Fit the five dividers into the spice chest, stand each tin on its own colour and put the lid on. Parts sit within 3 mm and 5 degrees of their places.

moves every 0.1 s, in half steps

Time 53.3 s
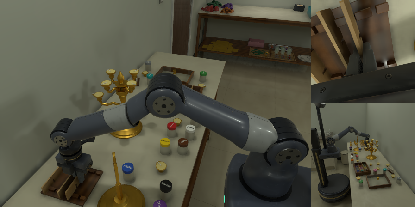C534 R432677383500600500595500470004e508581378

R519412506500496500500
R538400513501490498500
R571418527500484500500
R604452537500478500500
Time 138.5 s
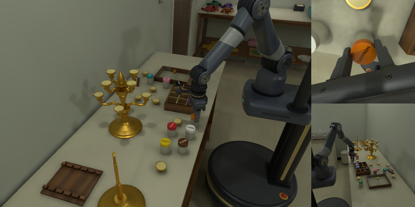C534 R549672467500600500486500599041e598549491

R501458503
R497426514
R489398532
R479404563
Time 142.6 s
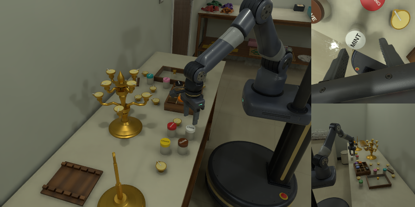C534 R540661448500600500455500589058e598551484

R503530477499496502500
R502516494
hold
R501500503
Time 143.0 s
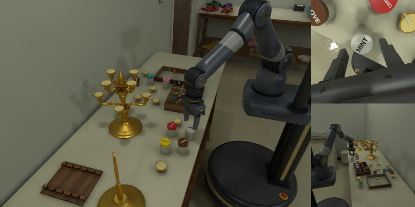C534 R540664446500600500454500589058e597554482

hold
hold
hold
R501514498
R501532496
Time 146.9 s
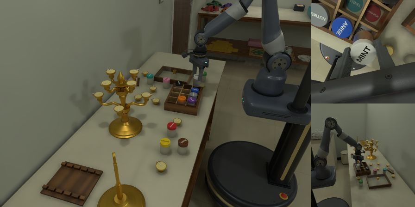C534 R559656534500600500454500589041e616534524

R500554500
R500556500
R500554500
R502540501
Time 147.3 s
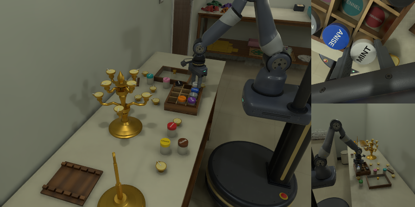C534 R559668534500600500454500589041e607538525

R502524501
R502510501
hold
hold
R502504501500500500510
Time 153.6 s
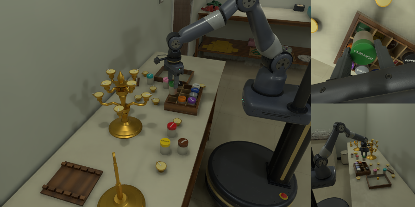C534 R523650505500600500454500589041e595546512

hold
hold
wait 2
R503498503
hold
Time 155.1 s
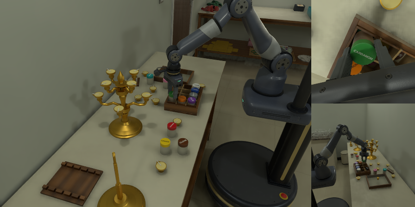C534 R524666505500600500454500589041e588553511

R502524501
R502508501
hold
hold
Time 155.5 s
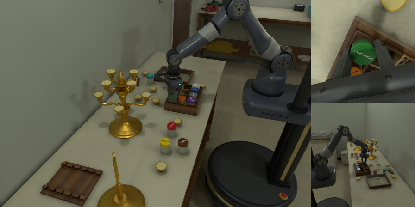C534 R524670505500600500454500589041e586554511

R504500501500502500510
hold
hold
R501498503
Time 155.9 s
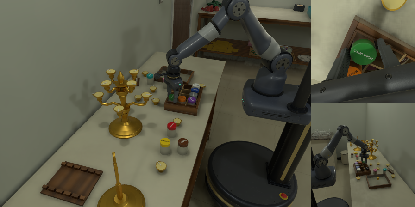C534 R524670505500600500454500589051e586554511

R501484503
R502464501
R505444483
R510434452
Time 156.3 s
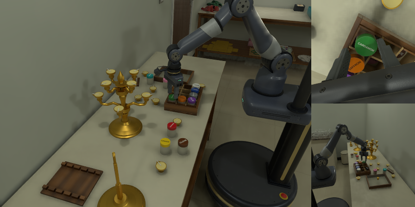C534 R524661503500600500455500589051e589551511

R514444422
R518470397
R517490384500500500507
R512498380
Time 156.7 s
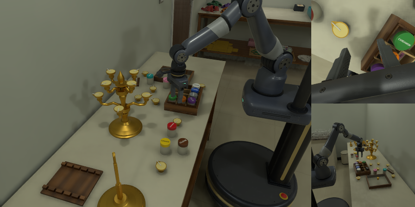C534 R527656479500600500454500589051e594549501

R503498380
R491498382
R482498383
R473500386
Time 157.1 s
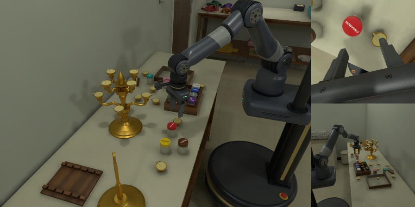C534 R524656453500600500454500589058e591555488

R462500392
R453502393
R455512404
R461528420
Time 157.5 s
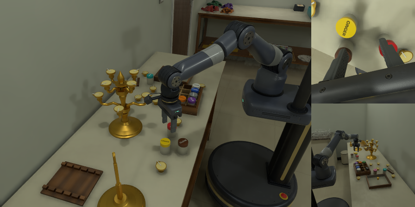C534 R514658431501600500454500589058e584573475

R472536446
R484536474499500502500
R493526491
R499512497
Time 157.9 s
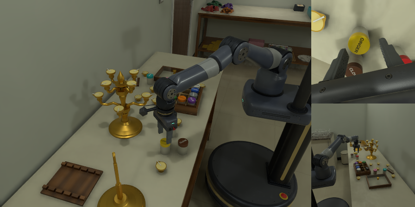C534 R510665425500600500454500589058e580587470

R502500501
hold
hold
hold
R502500494
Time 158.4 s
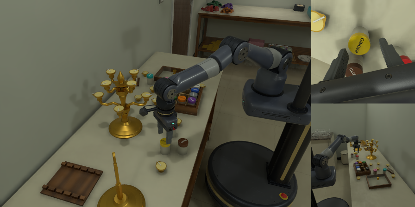C534 R511665425500600500454500589058e580586470

R504504489
R504518491
R503528499
R502530501
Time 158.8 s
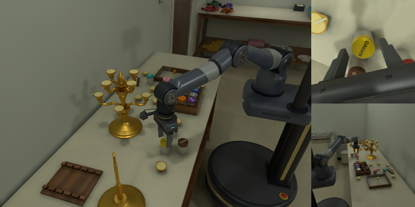C534 R511669423500600500454500589058e579589469

R502524501500500500476
R502514501
hold
hold
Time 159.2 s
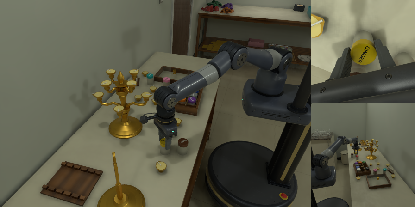C534 R511673423500600500454500589042e579591469

hold
hold
R501494503500500500492
R501474503
R502448505
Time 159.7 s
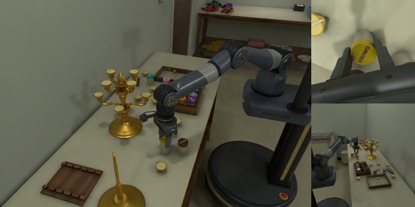C534 R511669424500600500454500589041e579591469

R505420519
R510404539
R514412566
R517432591
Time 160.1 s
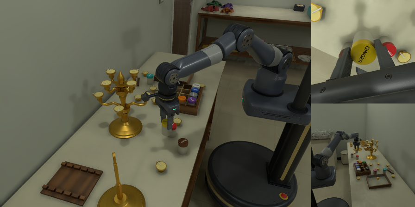C534 R512653431500600500454500589041e583575475

R521454610
R522476617
R521490619
R521496620
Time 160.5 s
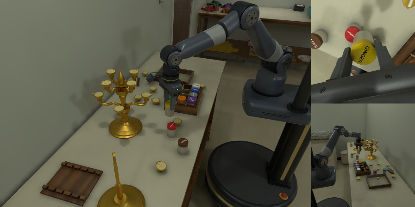C534 R517647459500600500454500589041e589558489

R522498621
R522498621
R522498621
R523498619
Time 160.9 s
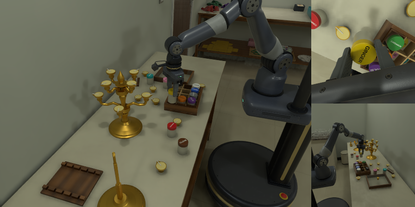C534 R522647486500600500454500589041e594549502

R523498619
R520498616
R519502607
R517506591500500500500
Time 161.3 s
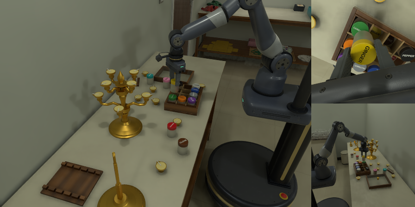C534 R526648510500600500454500589041e598544513

R513510564
R509512542
R505508519
hold
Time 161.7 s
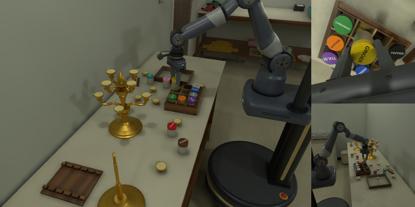C534 R528650518500600500454500589041e598544517

hold
R502498501
hold
R502510501
R500530500
R500544500
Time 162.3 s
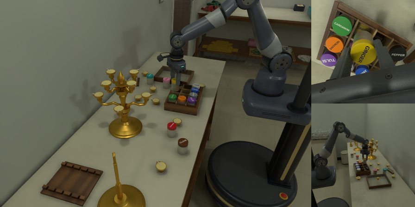C534 R527653518500600500454500589041e596545517

R500552500
R502554501
R502556501
R502546501
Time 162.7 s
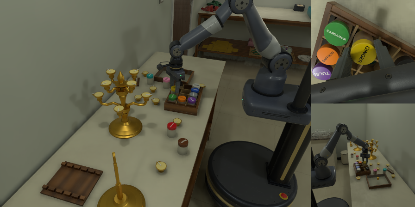C534 R527665517500600500454500589041e590550517

R502532501
R502516501
R502504501
hold
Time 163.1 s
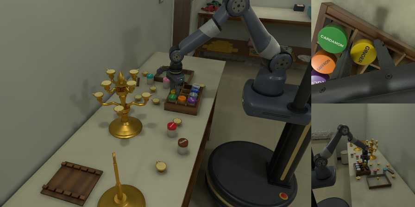C534 R527670517500600500454500589041e588552517

hold
R502502501498498499510
hold
R502500501
hold
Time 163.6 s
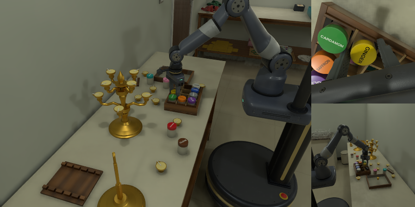C534 R527670517500600500454500589051e588552517

R502484501
R502460501
R506448474
R511452431
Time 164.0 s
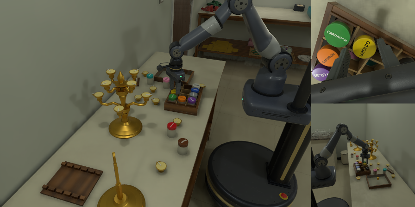C534 R527665517500600499454501589051e591549516

R510468394
R511486377
R503496374500500500507
R494498375
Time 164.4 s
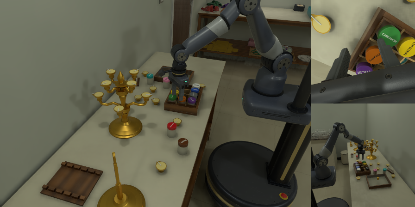C534 R529659490500600500454500589056e594548504

R485500377
R476500378
R470504387499500502500
R469510399
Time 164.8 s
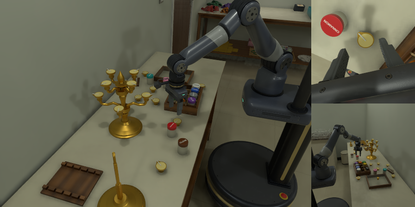C534 R523660463500600500454500589058e589556491

R476518426
R486528455
R494524483
R500510496
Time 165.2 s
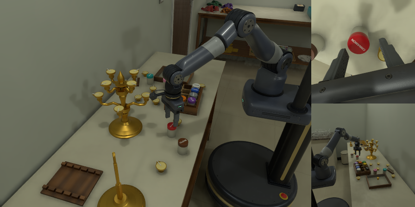C534 R519665452500600500454500589058e585564484

hold
R502498501500500500500
hold
hold
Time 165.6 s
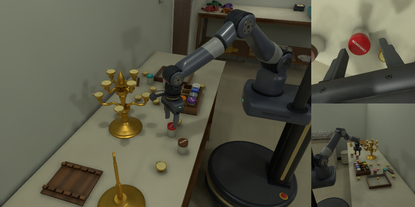C534 R519665451500600500454500589058e585564484

R502500494
R503502488
R504516491
R503530499
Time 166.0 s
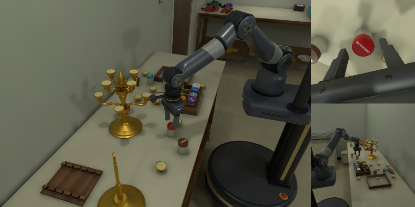C534 R519666450500600500454500589058e585566483

R501532503
R501524503500500500476
R504512501
hold
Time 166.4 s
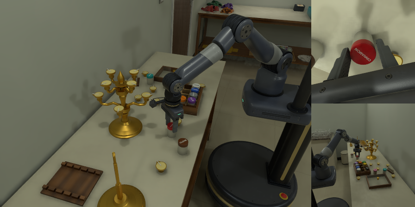C534 R519673450500600500454500589043e583568482

R502498501
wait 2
R501494503500500500492
R501472503
R504444506
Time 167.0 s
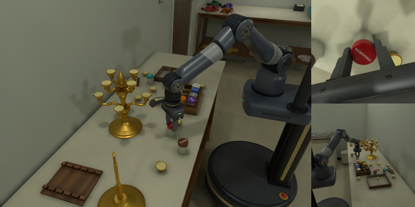C534 R519672450500600500454500589041e584568482

R511416526
R518404552
R527420584
R535444607
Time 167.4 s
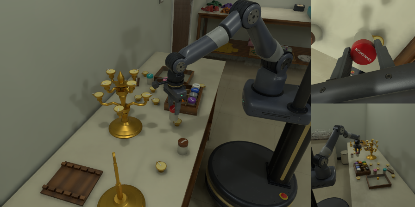C534 R523653460500600500454500589041e591554491

R538470619
R539484623
R541494624500500500500
R539498623
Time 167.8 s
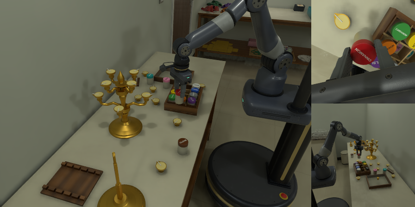C534 R531649487500600500454500589041e600543504

R539500623
R540498626
R540498626
R540500622
